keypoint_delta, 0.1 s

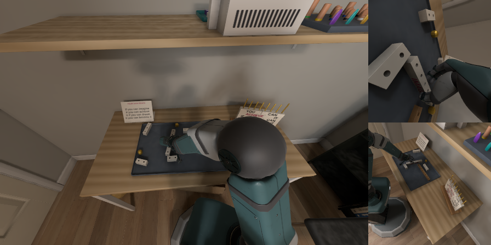R -85 645 415, 20 79 58, -97 7 24, 35, tips 15 22 125, 24 71 125, 6 72 125. Base. Head 26 49. Camera 1437, 0 75 66, 100 0 0

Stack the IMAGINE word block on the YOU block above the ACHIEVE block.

R500507500495501501504500499t500500500i500500500m500500500 B500500500
